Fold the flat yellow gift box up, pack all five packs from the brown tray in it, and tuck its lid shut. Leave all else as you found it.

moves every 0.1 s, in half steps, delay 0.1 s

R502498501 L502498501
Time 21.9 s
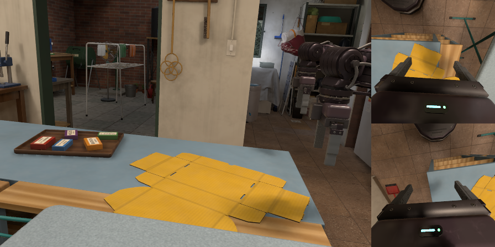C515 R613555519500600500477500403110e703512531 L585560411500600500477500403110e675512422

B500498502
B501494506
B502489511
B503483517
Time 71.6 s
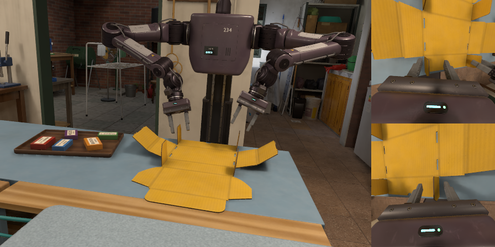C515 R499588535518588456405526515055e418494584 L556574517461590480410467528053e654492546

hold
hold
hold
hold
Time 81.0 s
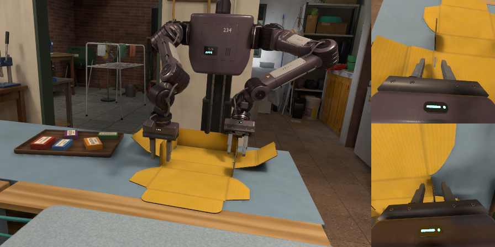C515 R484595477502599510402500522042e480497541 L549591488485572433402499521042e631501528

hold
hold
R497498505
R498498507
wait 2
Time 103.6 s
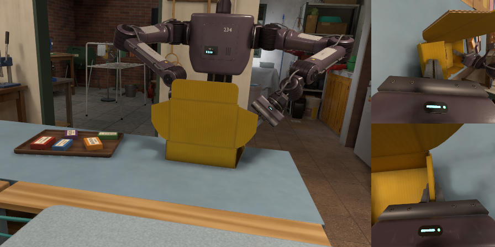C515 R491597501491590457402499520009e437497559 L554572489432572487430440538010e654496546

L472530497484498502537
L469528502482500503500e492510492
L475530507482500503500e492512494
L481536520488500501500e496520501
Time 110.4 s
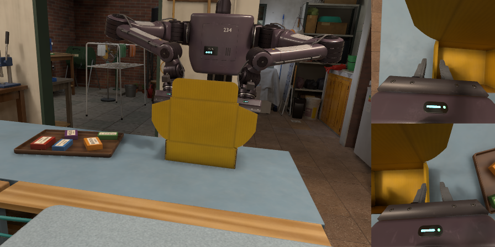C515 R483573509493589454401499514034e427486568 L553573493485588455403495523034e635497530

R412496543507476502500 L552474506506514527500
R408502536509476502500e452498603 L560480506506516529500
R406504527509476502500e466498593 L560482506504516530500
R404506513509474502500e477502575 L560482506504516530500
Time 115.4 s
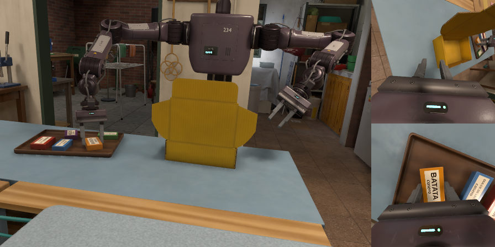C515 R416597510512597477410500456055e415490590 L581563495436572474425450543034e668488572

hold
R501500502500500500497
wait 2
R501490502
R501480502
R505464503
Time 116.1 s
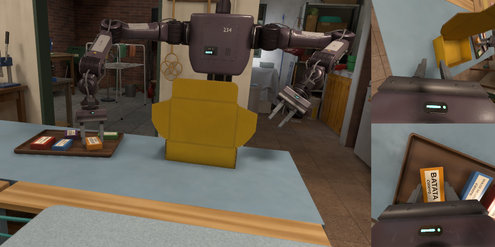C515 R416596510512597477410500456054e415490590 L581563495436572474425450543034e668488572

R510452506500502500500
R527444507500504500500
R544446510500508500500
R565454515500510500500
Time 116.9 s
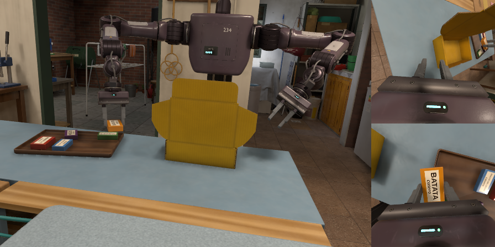C515 R438578515508597476405500468054e412485598 L581563495436572474425450543034e668488572

R599474520500516500500
R601478513500516500500
R601484505500516500500
R600490495499516498500
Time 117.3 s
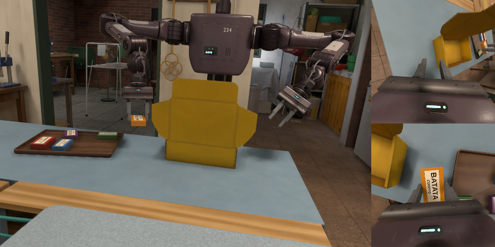C515 R460573518505597475402499480054e414483593 L581563495436572474425450543034e668488572

R600496486499516498500e543494411
R600500480500516500500e556494403
R602502478500518500500e567496404
R602502478499518498500
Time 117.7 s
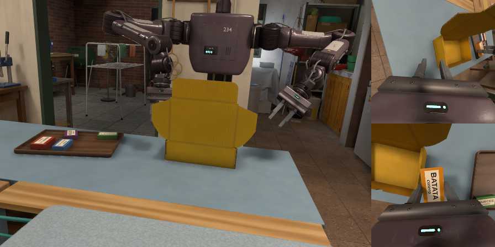C515 R483573513502597474400499492054e423482575 L581563495436572474425450543034e668488572

R599500476500516500500
R599500476500516500500
R600502478499518498500
R600502478499518498500e599508439
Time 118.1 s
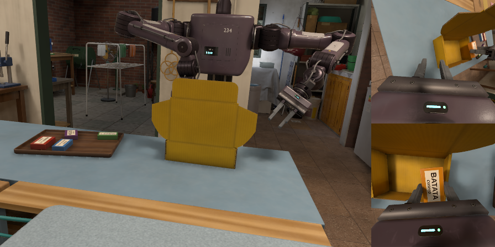C515 R505574507498597475400500505054e440483556 L581563495436572474425450543034e668488573

R598500479500516500500e610488446
R588500481498514501500e605488458
R574500483498512499500e586500472
R551500490499508498500
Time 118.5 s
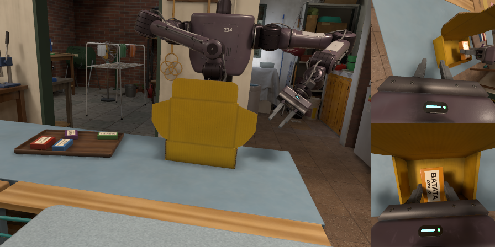C515 R526575502495597475401499517054e462482544 L582563495436572474425449543034e668488572

R531498493499506498500
R512498499
hold
hold
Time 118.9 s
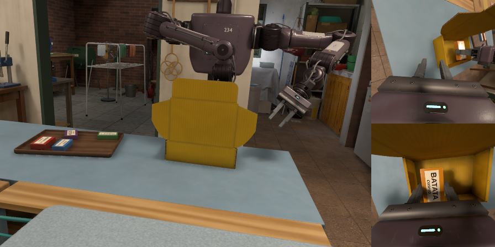C515 R532575500495597475402500521054e470483542 L581563495436572474425450543034e668488572

hold
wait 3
R497498503
hold
hold
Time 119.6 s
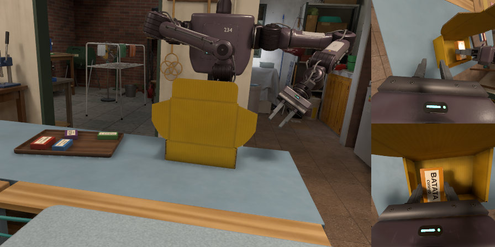C515 R532575500495597475402500521054e470483542 L581563495436572474425450543034e668488572

hold
R496516501
R495540497501500502500
R497566497
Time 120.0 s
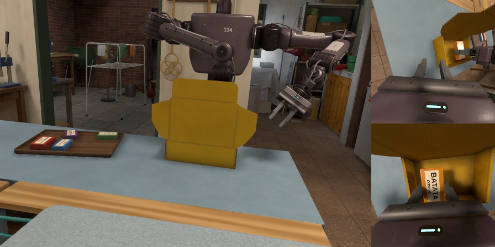C515 R531579500494597475402500521054e471486542 L581563495436572474425450543034e668488572

R498578499498500501500
R498572501
R499554502
R499534504
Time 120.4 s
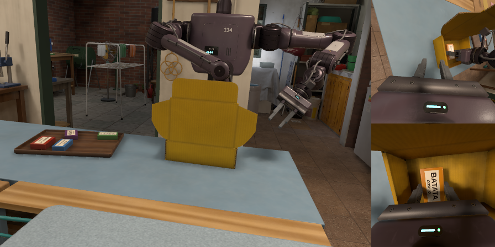C515 R531594499494597475402499521054e473493542 L581563495436572474425450543034e668488572

R499518502500500500514
R499506502
hold
hold
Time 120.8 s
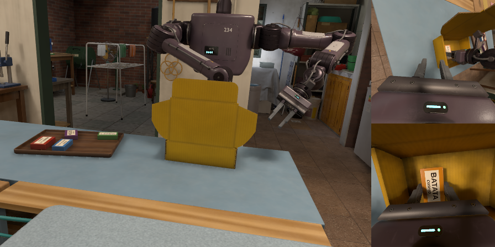C515 R531598499494597475402499521056e475496542 L581563495436572474425450543034e668488572

hold
hold
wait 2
R499484502
R499468502
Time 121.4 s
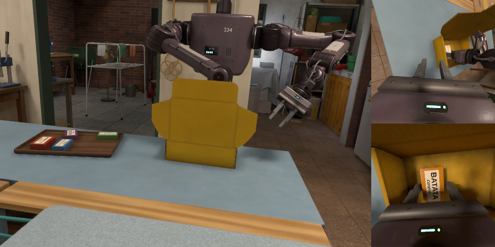C515 R531597499494597475402499521068e475496542 L581563495436572474425450543034e668488572

R499446502
R495430504
R485420504e477452500
R470424511500498500497e464452506 Le498500494
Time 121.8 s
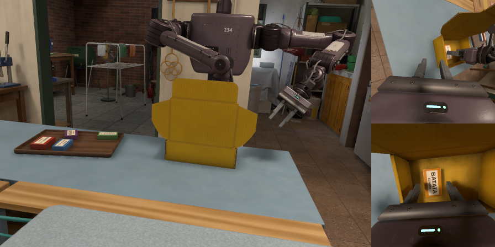C515 R531585500494597475402499521068e472490542 L581563495436572474425449543034e668488572

R447442517e446464513
R425464521500498500500e427478523
R409480524500496500500e416484532
R396492529502494499500e408488543
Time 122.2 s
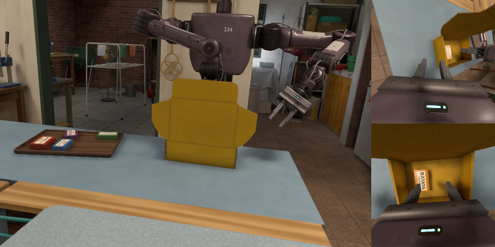C515 R518574503494596474402499519065e460482545 L581563495436572474425450543034e668488572

R392494530
R393498532500496500500
R394496530500494500500
R394496530500496500500
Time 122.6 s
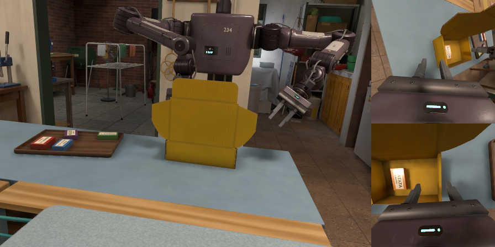C515 R495573510496597474401500515065e439480557 L581563495436572474425450543034e668488572

R393498532500496500500
R392496530500496500500e435496587
R392496524500496500500e449496583
R395498517500496500500
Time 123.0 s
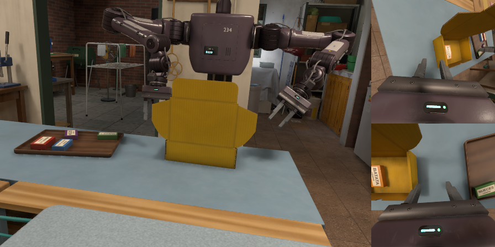C515 R471572516497597474401500512065e422479576 L581563495436572474425450543034e668488572

R393502505500496500500
R392504493501496502500
R393504482501496502500
R395506475500496500500
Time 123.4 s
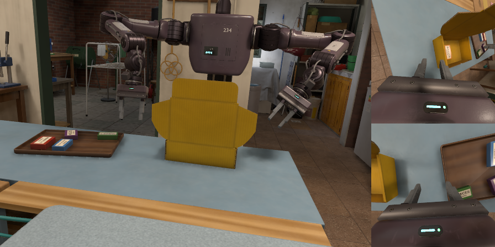C515 R448573516497597474400500509065e414481593 L581563495436572474425450543034e668488572

R395506474500494500500
R395506474e500500500
R395506474498496501500e502496493
R395504474498496501500e505498482
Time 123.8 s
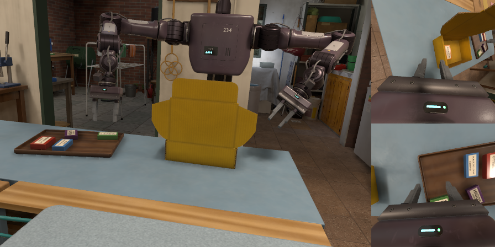C515 R424574511499597475400500505065e413482597 L581563495436572474425450543034e668488572

R395504474500496500500e508502471
R397506475500496500500e511502464
R409506478499496502500
R422504480499496502500
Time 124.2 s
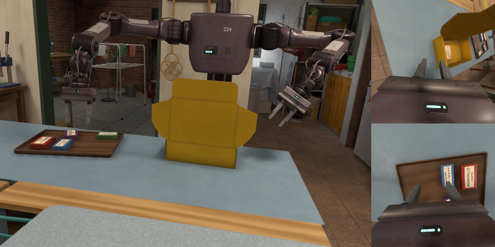C515 R399576504500597474400500501065e415482591 L581563495436572474425450543034e668488572

R444502487
R465498493
R483498499
hold
